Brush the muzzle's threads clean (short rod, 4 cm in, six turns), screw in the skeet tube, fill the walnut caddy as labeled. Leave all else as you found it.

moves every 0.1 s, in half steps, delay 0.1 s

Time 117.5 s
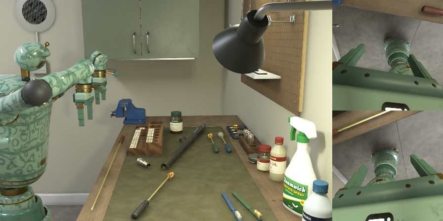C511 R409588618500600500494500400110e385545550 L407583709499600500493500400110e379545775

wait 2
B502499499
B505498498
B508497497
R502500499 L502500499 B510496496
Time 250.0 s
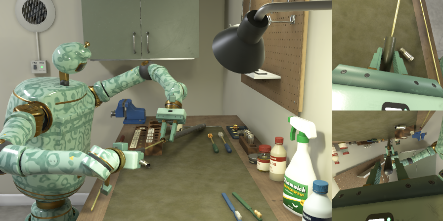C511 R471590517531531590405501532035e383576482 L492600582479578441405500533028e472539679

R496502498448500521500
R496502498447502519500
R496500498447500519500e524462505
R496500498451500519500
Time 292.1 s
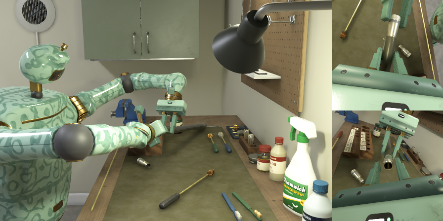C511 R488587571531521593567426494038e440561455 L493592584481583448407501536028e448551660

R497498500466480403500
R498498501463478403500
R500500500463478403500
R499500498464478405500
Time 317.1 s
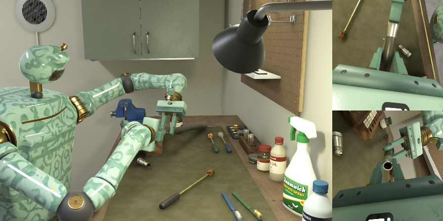C511 R488587571531521593519403515037e436609465 L493592583480583448407501537028e449552659

R497498500
hold
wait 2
Re501492494
hold
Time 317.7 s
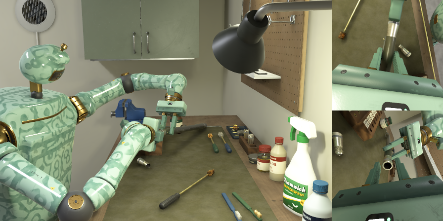C511 R487587571531521593520403515038e436608465 L493593583480583448407501537028e449552659

R499496498e504484489
Re504488489
L497494500
hold
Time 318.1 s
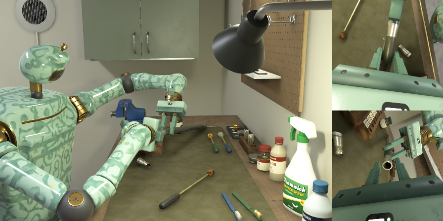C511 R488586571531521593520403515038e436606463 L493593583480583448407500537028e449552659

hold
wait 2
R499500498 L498496501
Re493496500 Le499492498
R497500500e490492503 Le499486498
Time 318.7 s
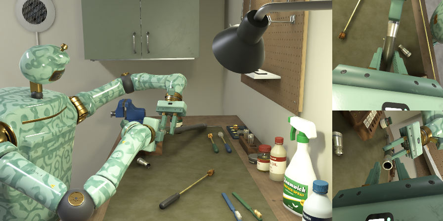C511 R488586571531521593520403515038e436606463 L493593583480583448407500537028e449551659

Re487490502 L497496500e499484498
Re487488502 Le499482498
R500502500e487486502 Le498478497
Re484484502 L498496501e498476497
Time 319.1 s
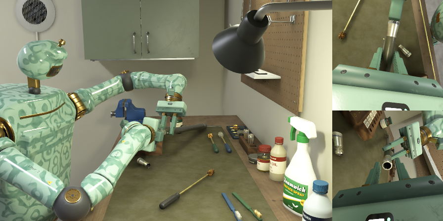C511 R488587571531521593520403515038e433603464 L493593583480583448407501537028e448547659

Re481482504 Le498476497
R497500500e479480505 Le499472496
Re479478505 Le499470496
R497502500e478476507 Le498468494
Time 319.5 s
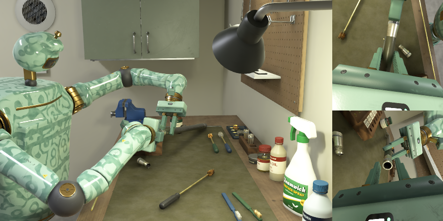C511 R488586571531520593520403515038e429599465 L493593583480583448407501537028e448542658

Re478476507 Le500468493
Re479476508 Le500468493
Re479476508 Le500470493
Re480474510 Le500470493
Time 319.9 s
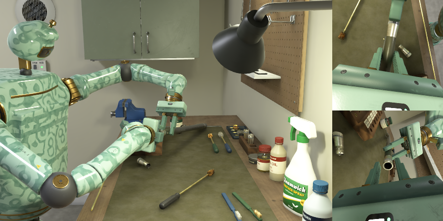C511 R488587571531520593520403515038e424594466 L493593583480583448407500537028e448535657

Re480474510 L500496503e500470493
R497500500e480474510 Le501470492
Re481474511 Le501470492
R497500500e482474513 Le501472492
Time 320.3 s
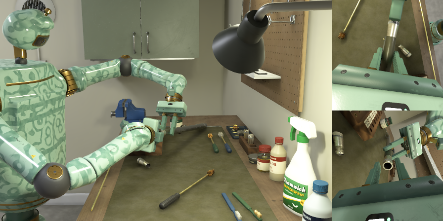C511 R488587571531520593520403515038e420588469 L493593583480583448407501537028e448529655

Re481474514 L500494503e501472492
Re482472516 Le501472492
Re482472516 Le502470489
Re483472518 L498494504503504498500e501470492
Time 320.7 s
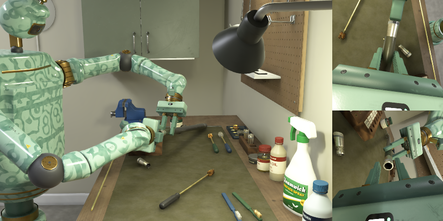C511 R488587571531520593520403514038e416582472 L493593583480583447407501537028e449524653

Re483472518 Le501472492
R497498500e484472519 Le503472490
Re486470518 Le502474489
Re489474516 Le501478492
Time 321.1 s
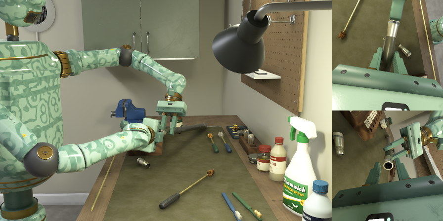C511 R488586571531520593520403514038e412576476 L493593583480583448407500537028e449519651

R497500500e492480513 Le502482493
Re493484510 L500492503e501484494
Re496484508 Le500486497
hold
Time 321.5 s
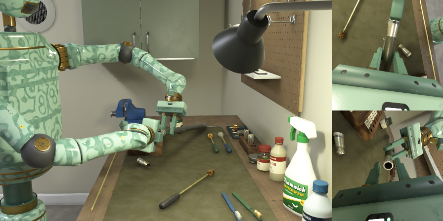C511 R488587571532520593520403514038e410572478 L493593583480583448407500537028e450516649

R498496501e499492506 Le499492498
Re499494506
hold
R497500500
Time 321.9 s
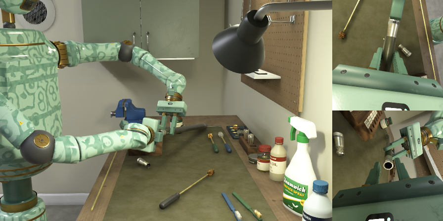C511 R488586571532520593520403515038e410571479 L493593583480583448407500537028e450515649

hold
hold
R503496500498498501500
R504496499496496495500
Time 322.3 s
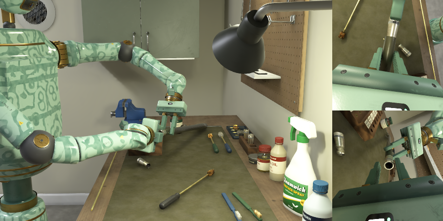C511 R488587571531521593520403515038e410571479 L493593583480583448407500537028e450515649

R503496500485490464500
R500498500475484429500
R498498501469480411500
R497498500468478409500
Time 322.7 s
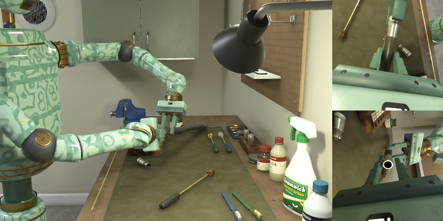C511 R488586571531521593475408529038e411570480 L493593583480583448407500537028e450515649

R499498498466478408500
R499498498466478408500
R498498501466478408500
R498498501468478409500
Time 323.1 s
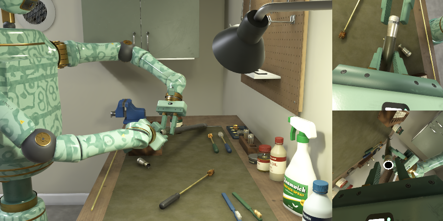C511 R488586571531521593419454538038e411570479 L493593583480583448407500537028e450515649

R498498501468478409500
R499500498468478409500
R499500498468478409500
R497498500468478409500
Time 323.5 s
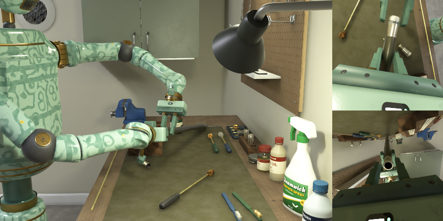C511 R488586571531521593408532523038e411570480 L493593583480583448407500537028e450515649

R498498501468478409500
R500498500466478408500
R499498498468478409500
R497498500470480415500
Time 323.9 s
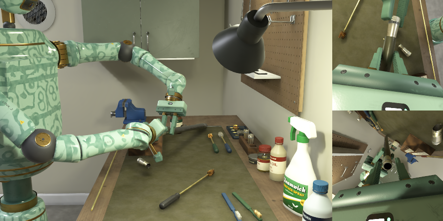C511 R489586571531521593449586497038e411570480 L493593583480583448407500537028e450515649

R497498500481486447500
R498498501493494480500
hold
R498500501500500500463
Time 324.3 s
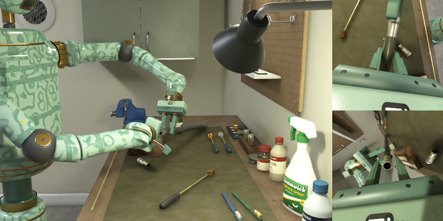C511 R489586571531521593464593491038e411570480 L493593583480583448407500537028e450515649

hold
hold
hold
R497500500503502508500
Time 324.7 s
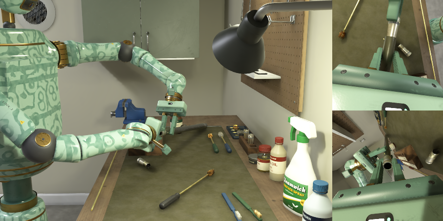C511 R489586571531521593464593491024e411570480 L493593583480583448407500537028e450515649

R497500500515510544500
R498498501528520581500e498502504
R500498500534524599500
R497498500536524603500
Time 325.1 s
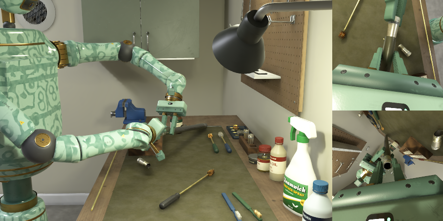C511 R489586571531521593418555515024e410571481 L493593583480583448407501537028e450515649

R497500500536524603500
R499498498535524601500
R500498500535524601500
R500498500536526603500
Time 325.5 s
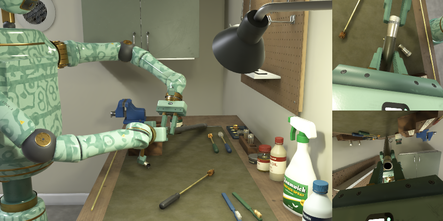C511 R488586571530521593409477534024e411570480 L493593583480583448407501537028e450515649

R499498498536526603500
R499498498536526603500
R502500499535526601500
R502500499536526603500
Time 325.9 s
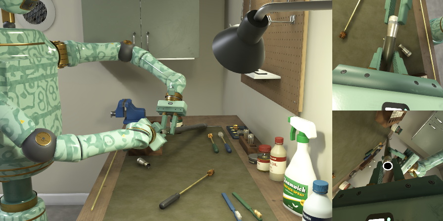C511 R488586571530520593459415532024e411570480 L493593583480583448407501536028e450515649

R502500499535526604500e498502501
R502500499535526604500
R502500499535526604500
R500502497533526602500
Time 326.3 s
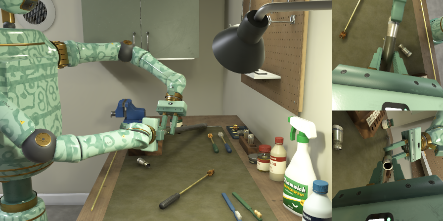C511 R488586571530520593528405511024e411570480 L494593583480583448407501536028e450515649

R500502497533526602500
R500502497533524602500
R500502497535524604500
R500502497533524602500
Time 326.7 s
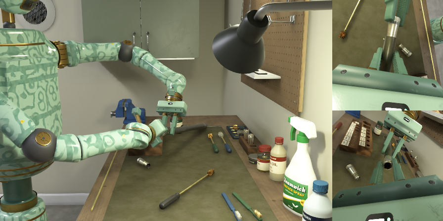C511 R488586571531520593586452482024e411570479 L493593583480583448407501537028e450515649

R500502497533524602500
R500502497536524603500
R500502497535524601500
R499500498533526602500
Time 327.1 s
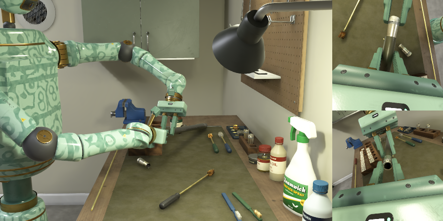C511 R488586571530520593588531465024e412568478 L493593583480583449407501537028e450515649

R499500498535526604500e500498497
R499502498534524597514
R499502498521516559500
R499500498507506522500
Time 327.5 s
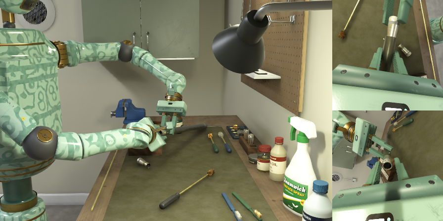C511 R489586571531521593544583466038e412568478 L493593583480583448407500537028e450515649

hold
hold
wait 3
R496496501
R492496503498498491500
